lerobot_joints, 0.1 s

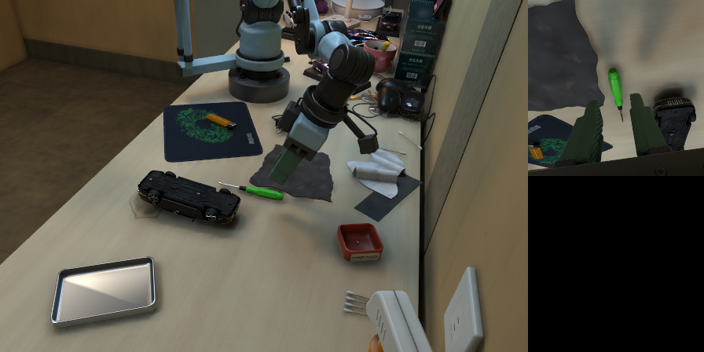R joints 13 43 121 -21 102 117, 411 -172 68, -28 -29 -92, 73 -68 -1, 32. Camera 901 -485 484, -70 40 -60, 47 88 4
{"j1.pos": 13.2, "j2.pos": 43.0, "j3.pos": 121.2, "j4.pos": -20.5, "j5.pos": 102.2, "j6.pos": 117.4, "grip.pos": 34}

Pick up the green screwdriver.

{"j1.pos": 13.1, "j2.pos": 42.9, "j3.pos": 121.5, "j4.pos": -20.9, "j5.pos": 102.6, "j6.pos": 119.5, "grip.pos": 34}
